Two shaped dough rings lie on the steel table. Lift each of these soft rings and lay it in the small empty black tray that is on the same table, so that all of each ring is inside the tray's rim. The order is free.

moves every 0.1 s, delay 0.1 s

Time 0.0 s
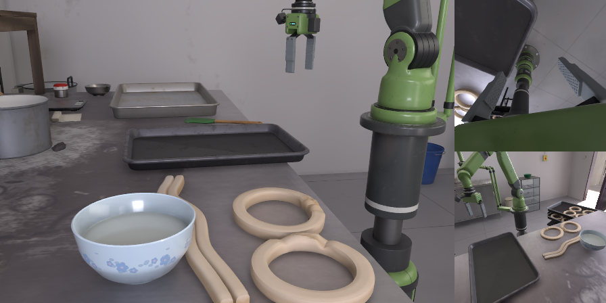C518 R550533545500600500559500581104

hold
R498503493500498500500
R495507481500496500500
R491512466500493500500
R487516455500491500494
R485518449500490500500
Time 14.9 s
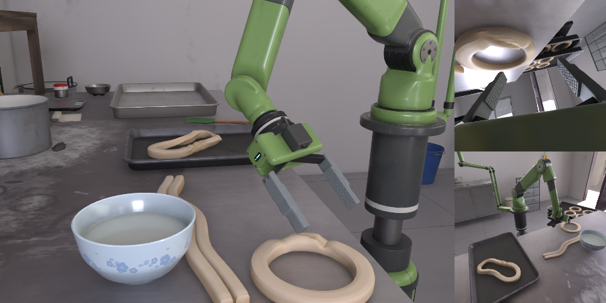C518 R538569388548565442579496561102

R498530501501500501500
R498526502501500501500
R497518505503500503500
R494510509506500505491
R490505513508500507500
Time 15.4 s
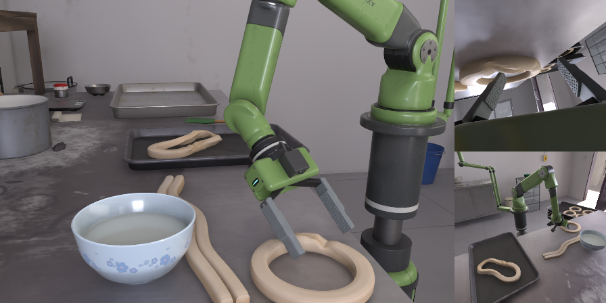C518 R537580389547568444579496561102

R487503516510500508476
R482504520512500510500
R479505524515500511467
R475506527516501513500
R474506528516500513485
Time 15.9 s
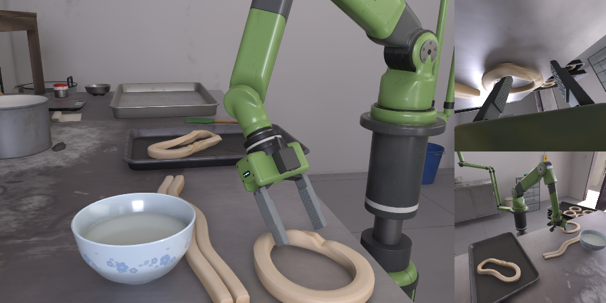C518 R529582397536583457579497561067

R477505525513500511500
R482503519510500508500
R490502511506501505500
hold
hold
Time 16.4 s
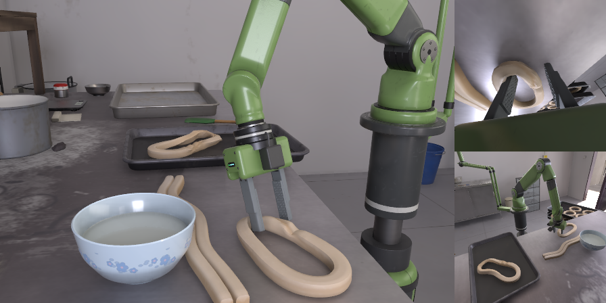C518 R519585408521594474580498560052

hold
R502500497497497502500
R504500493493494503500
R505499491491493504500
R505499492491494504460
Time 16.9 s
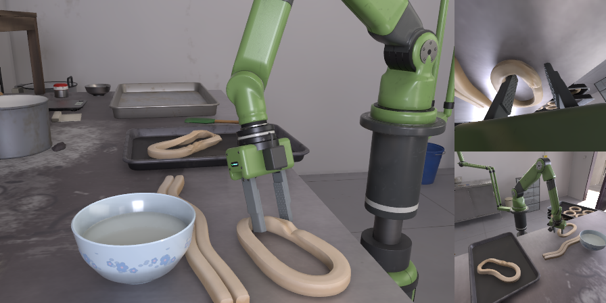C518 R520585406520593470577504564052

R504501494494496502500
R502504497
R501504498
hold
hold
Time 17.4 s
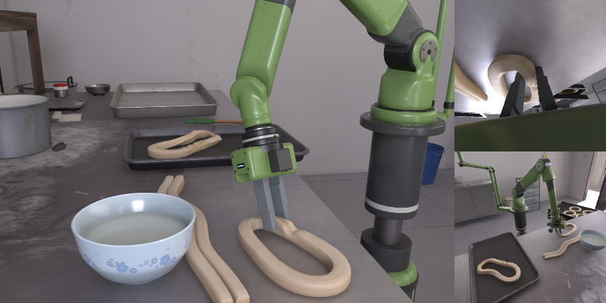C518 R522585404519592465574510567017

hold
hold
R500500500500500500496
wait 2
R500488499498499502500
R500476498496497504500
R499469496493493507500
R500470495490490510500
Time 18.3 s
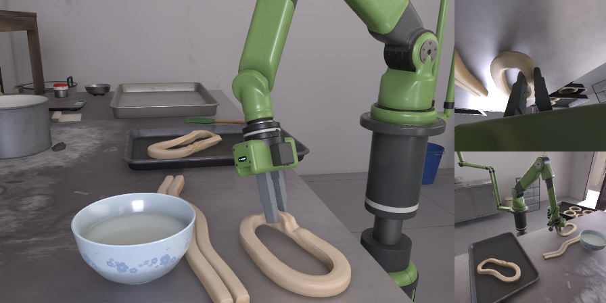C518 R522581404517591463572514568014

R500470494488488512500
R500470493488488512500
R500470493488487512500
R500470493487487512500
R501470493487487512500
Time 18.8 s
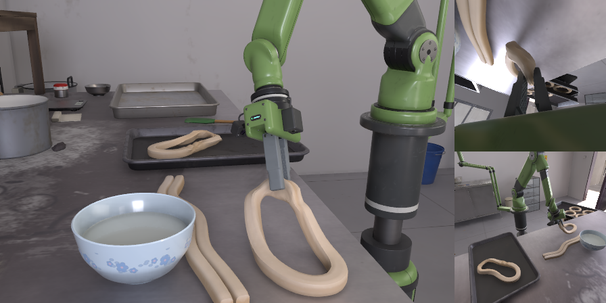C518 R522567400509585449554539575013

R501470493487487512500
R501469493487487512500
R501469494487488512500
R502469494488488512500
R502469494488487512500
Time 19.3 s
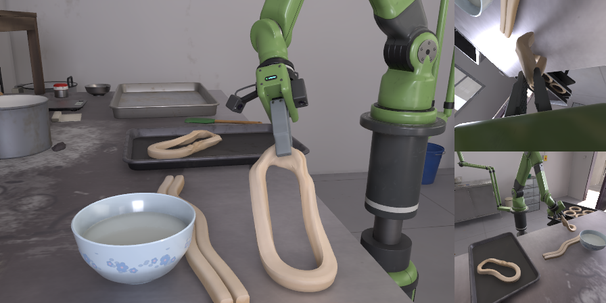C518 R522552397506574433527564572013

R502469494488487512500
R502470494487488512500
R502475495489490510500
R502481496492492507500
R501489498496495504500
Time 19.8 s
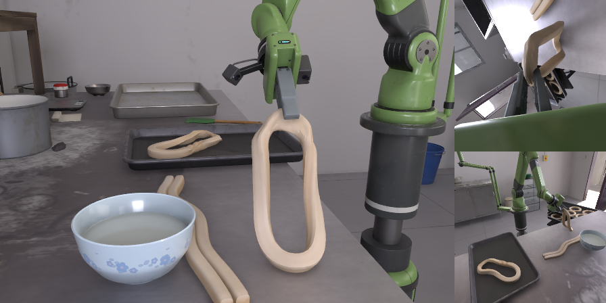C518 R523537394507560421499580560013

R500495499498498502500
R500499500
hold
R500500500500500500496
R500500500500500500509
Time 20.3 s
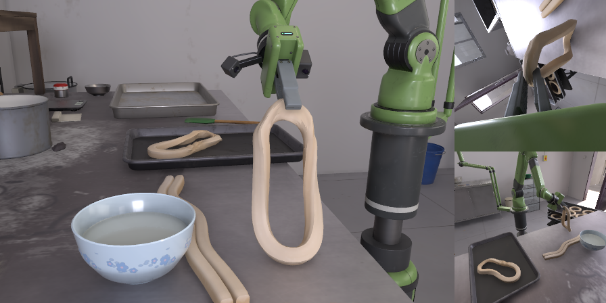C518 R524535394508558419494582557012

R499492502499501500500
R498479505498503500500
R495462509497505500500
R493449512495507501500
R491443518494508501500
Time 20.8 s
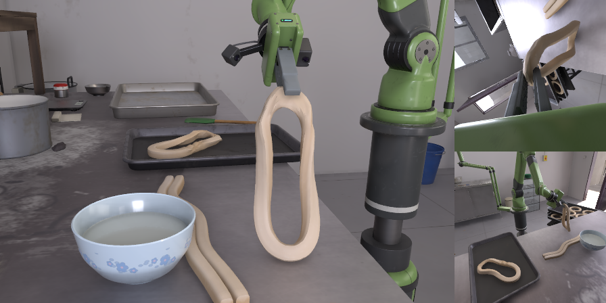C518 R523527396505556417496583556013

R489445524494509501500
R485451534494510501500
R482461542494510501500
R480471550494510501500
R478481554494509501500
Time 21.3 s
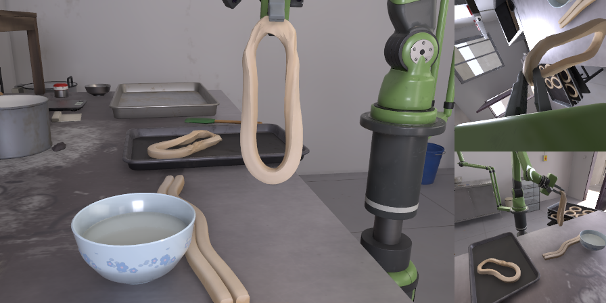C518 R517503409491548413503588548013

R477488557494509502500
R477494558494509502500
R477497558494509501500
R477499559495508501500
R477500558495508501500
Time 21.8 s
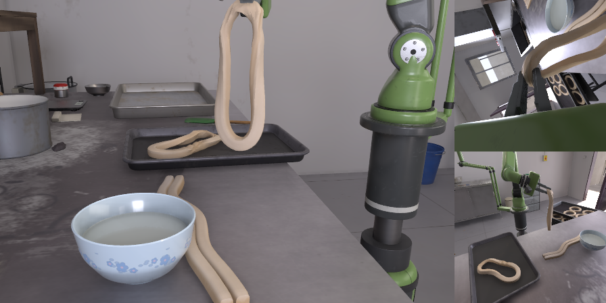C518 R506497437476539411508592538013

R478501559495508501500
R480504559497508500500
R482509560499508500500
R486515560501507499500
R491522559503506498500
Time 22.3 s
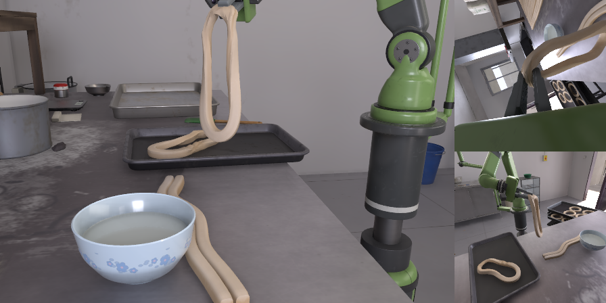C518 R496498466465534413512594532012

R496528557506505496500
R501535554509505495500
R506540550512504494500
R511545547514503493500
R515548544515501492500
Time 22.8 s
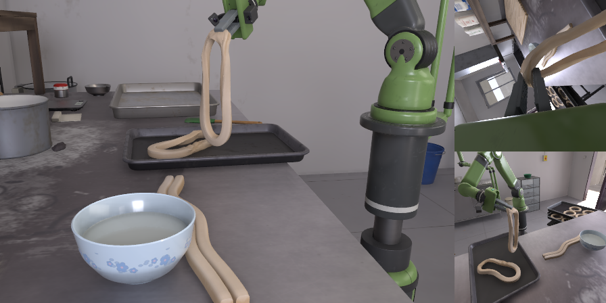C518 R494512493460546421521589541013

R518550541516501492500
R519551539517500491500
R520552539517500491500
R520552540517500491500
R521551540518500491500
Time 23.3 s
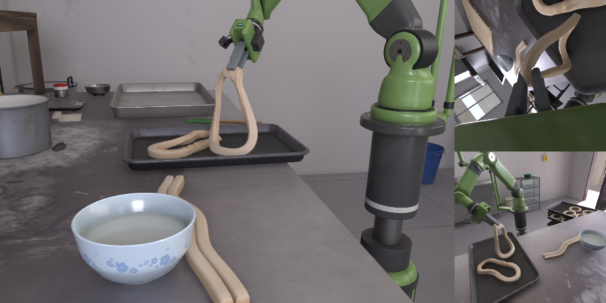C518 R502537514467570437533571562012

R521550540518500490500
R521550540518500490500
R521550540517500491500
R521550540517500491500
R520548539517500491500
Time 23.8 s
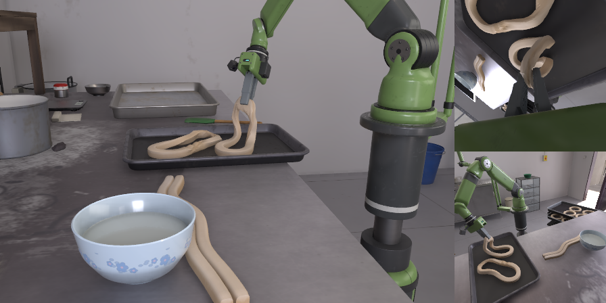C518 R513562533480590460541545579012

R519546537516500492500
R516541530512500494500
R511533520
R506520512503500499536
R504504508
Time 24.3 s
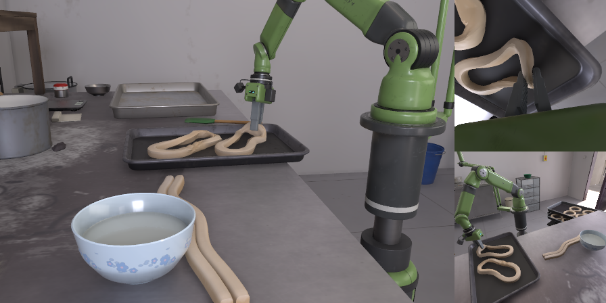C518 R521583550490598480545522587012

R504496506
hold
hold
hold
hold
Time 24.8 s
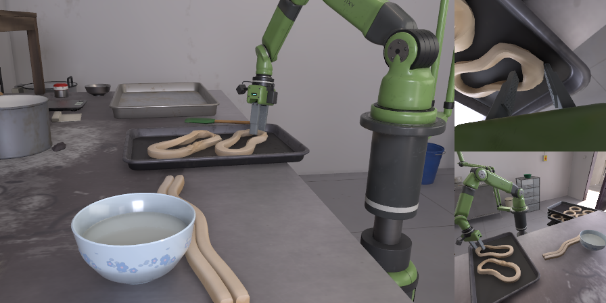C518 R522583552490598482545521587048

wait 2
R501488502
R502474504500500500514
R503460506
R502454505500500500540
R501449503500500500533
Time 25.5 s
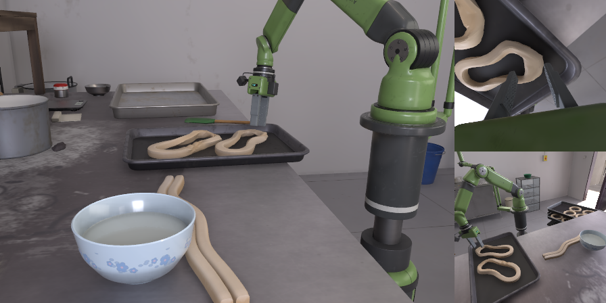C518 R523575553490598482545521587056

R501448501499500499534
R501455500
R500467500
R500483500500500500500
hold
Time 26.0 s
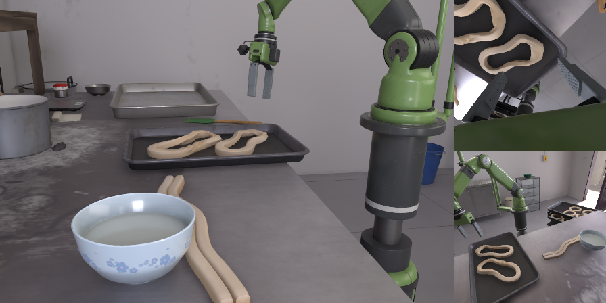C518 R523552554491598481545521587104

R500500500
hold
R500500500
hold
hold
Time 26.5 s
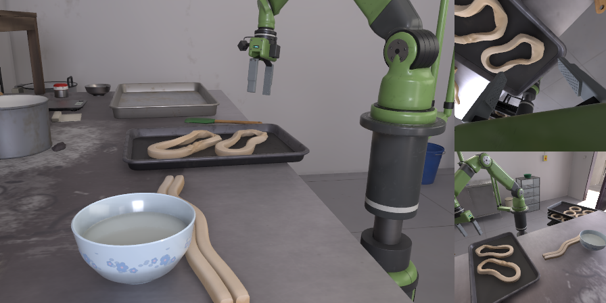C518 R523551554491598481545521587104

hold
hold
hold
hold
hold
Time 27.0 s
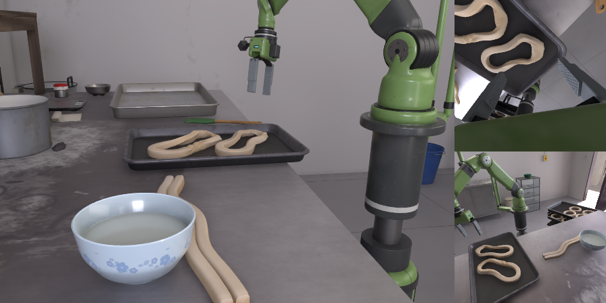C518 R523551554491598481545521587104

done
